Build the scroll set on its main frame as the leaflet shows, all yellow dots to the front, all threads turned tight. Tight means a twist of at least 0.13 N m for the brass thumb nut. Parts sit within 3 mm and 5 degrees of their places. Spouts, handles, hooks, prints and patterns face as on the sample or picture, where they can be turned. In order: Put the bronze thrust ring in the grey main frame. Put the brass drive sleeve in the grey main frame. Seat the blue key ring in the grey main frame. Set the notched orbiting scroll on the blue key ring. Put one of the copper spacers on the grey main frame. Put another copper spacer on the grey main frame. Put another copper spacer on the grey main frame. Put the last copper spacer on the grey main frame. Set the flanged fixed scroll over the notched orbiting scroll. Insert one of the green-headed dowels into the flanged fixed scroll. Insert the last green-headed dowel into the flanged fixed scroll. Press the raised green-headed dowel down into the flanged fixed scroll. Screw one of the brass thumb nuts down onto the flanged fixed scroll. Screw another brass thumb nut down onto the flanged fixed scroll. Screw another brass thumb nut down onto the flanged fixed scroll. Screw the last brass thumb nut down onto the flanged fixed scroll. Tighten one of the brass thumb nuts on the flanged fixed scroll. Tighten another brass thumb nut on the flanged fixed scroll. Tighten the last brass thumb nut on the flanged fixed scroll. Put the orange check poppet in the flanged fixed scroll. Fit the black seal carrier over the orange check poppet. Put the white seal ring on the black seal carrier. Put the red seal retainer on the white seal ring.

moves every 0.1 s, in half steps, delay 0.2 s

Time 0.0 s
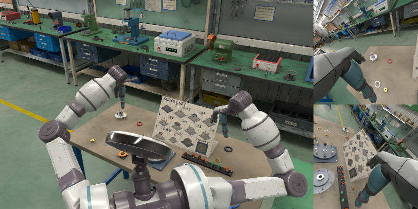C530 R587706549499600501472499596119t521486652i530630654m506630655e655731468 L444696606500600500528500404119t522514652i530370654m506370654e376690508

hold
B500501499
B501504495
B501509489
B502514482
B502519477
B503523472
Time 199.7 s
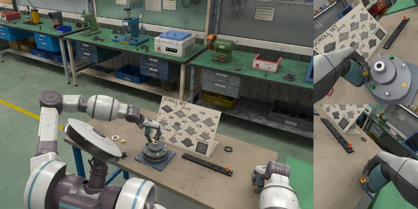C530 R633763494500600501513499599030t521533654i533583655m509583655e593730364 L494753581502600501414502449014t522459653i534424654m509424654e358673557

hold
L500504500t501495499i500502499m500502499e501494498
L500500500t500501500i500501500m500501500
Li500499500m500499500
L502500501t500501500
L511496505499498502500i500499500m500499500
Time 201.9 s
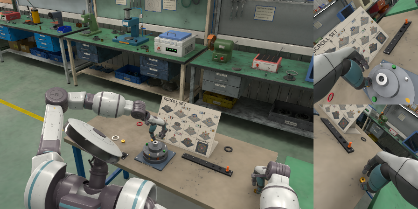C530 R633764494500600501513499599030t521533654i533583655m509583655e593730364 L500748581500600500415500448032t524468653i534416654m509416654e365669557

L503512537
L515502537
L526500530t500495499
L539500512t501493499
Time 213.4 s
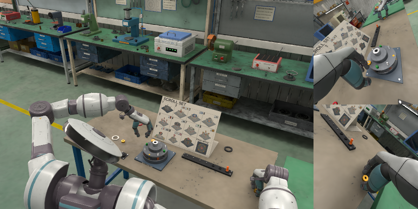C530 R633769494500600501513499599030t521533654i533583655m509583655e593731363 L472746586500600500401500490031t522468653i534416654m509417654e335691553

L388512525499488502500e412520453
L388510525500488500500e418516450
Re501498498 L388518525499486502500e420518451
L391520525499488502500e426520448
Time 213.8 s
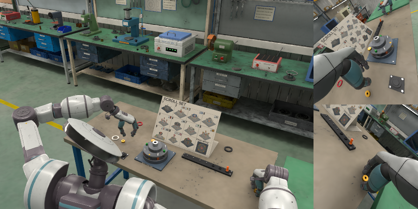C530 R633769494500600501513499599030t521533654i533583655m509583655e593730363 L452747590500600500402500482031t522468653i534416654m509417654e321693546

L391524525499488502500e431524448
L390534526499488502500e433526445
L393528526500488500500e437524445
L391532525500486500500e443526444
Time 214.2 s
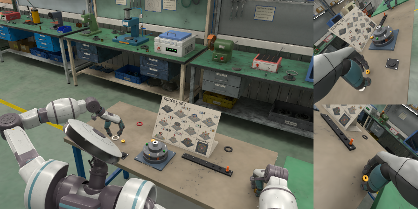C530 R633769494500600500513500599030t521533654i533583655m509583655e593730363 L429752595500600499404500473031t522468653i534416654m509417654e305698535

L391526525502486501500e447522444
L394532524501488503500e454522448
L409528522499490502500e463518456
L430528515499492502500e473514467
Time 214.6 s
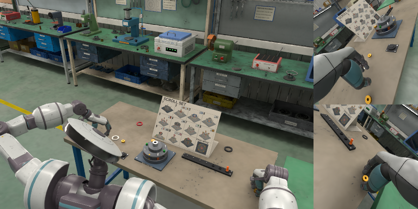C530 R633769494500600500513500599030t521533654i533583655m509583655e593730363 L404759601500600500407500463031t522468653i534416654m509417654e291704521

L459524510
L481518505500498500500
L494508501
hold
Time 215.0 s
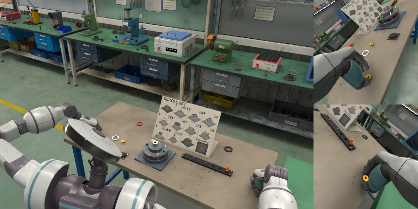C530 R633769494500600500513499599030t521533654i533583655m509583655e593730363 L392763603500600499409500459031t522468653i534417654m509417654e287706516

L500500500
hold
Rt500503500i500498500m500499500
Rt500507500i500494500m500496500
Rt500507500i500493500m500495500
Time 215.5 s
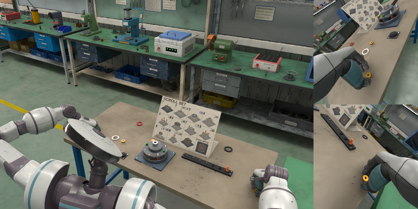C530 R633769494500600500513500599030t521533654i533583655m509583655e593730363 L391764604500600499409500459031t522468653i534417654m509417654e287706516

Rt500507499i500493499m500495500
Rt500506500i500493500m500495500
Rt500501500i500498500m500494500
Rt501504499i500498499m500499499
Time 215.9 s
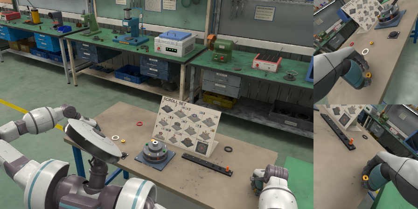C530 R633769494500600500513500599018t521539654i534576655m509579655e593730363 L391764604500600499409500459031t522468653i534417654m509417654e287706516

Rt502509497i499497498m500498498
Rt502510497
R500496500t501508498
R500492500t501506498
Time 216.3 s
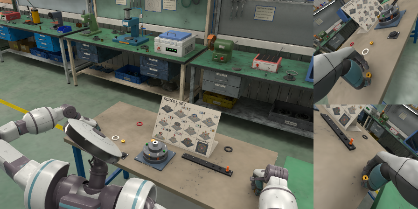C530 R633769494500600500513500599016t521541653i534576655m509578654e593730363 L391764604500600499409500459031t522468653i534417654m509417654e287706516

R491484506
R477478514
R453472530
R433472544
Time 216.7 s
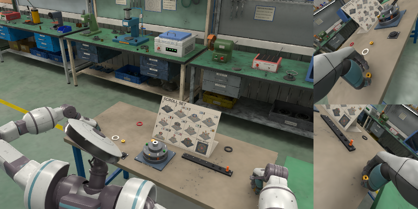C530 R632767495500600501513499599016t521541653i534576655m509578654e593730364 L391764603500600499409500459031t522468653i534417654m509417654e287706516

R414472555t501507498i499495499
R407474560500498500500t501508498m500496499
R404474561t501509498
R406474562i499495498
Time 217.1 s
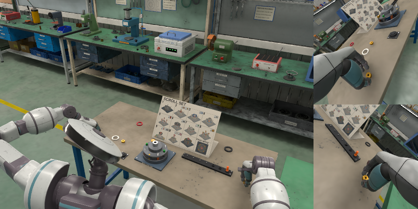C530 R617761504500600500513500599016t521541653i534576655m509578654e595728367 L391764604500600499409500459031t522468653i534417654m509417654e287706516

R405474564m499496498
R405474564500498500500
R404474561
R406474562
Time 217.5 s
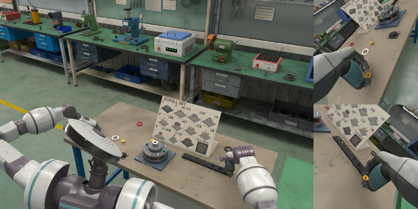C530 R598756517500600500512500599015t521541653i534575654m509577654e599721376 L391764603500600499409500459031t522468653i534417654m509417654e287706516

R404476561
R405476564502498501500
R405480564e514442581
R403484563e508444590
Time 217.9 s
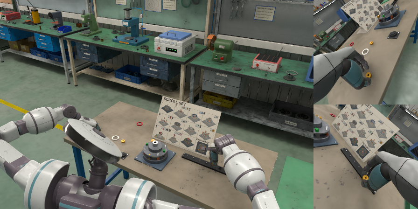C530 R576750531501600500511500599015t521541653i534575654m508577654e604707394 L391764604500600499409500459031t522468653i534417654m509417654e287706516

R403488563e504446596
R403488563
R403490563502498501500
R403490563
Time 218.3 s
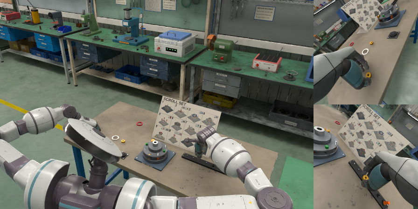C530 R558748542500600500511500599015t521541653i534575654m508577654e605698408 L391764604500600499409500459031t522468653i534417654m509417654e287706516

R403488563500498500500e482446606
R402488564e477452610
R402490564
R403490563502498501500
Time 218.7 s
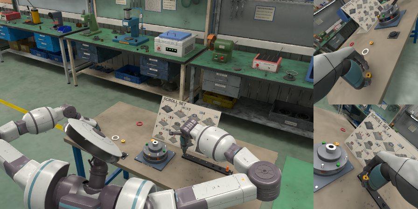C530 R538746554500600500510500600015t521541653i534575654m508577654e603686430 L391764603500600499409500459031t522468653i534417654m509417654e287706516

R412494556
R426500548e466478582
R450504532
R472510518
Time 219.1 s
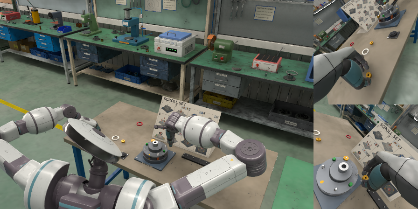C530 R519744566500600500509500600015t521541653i534575654m508577654e595677452 L391765604500600499409500459031t522468653i534417654m509417654e287706516

R491506506
hold
R501500498
hold
